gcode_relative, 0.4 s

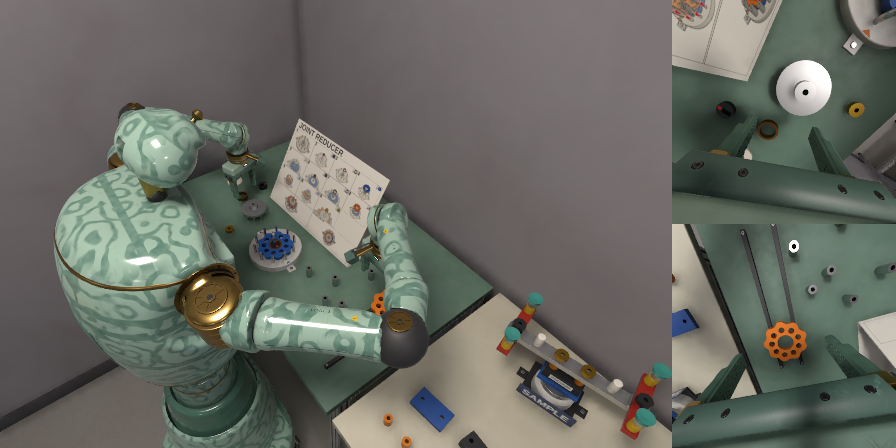R 446 -251 163, 0 0 -100, 0 100 0, 110. L 379 363 83, 0 0 -100, -94 -34 0, 72. Base. Camera -17 -697 1002, 42 57 -71, 80 -59 0

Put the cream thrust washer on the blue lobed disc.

T2 G91 G1 X17.3 Y101.8 Z-13.8
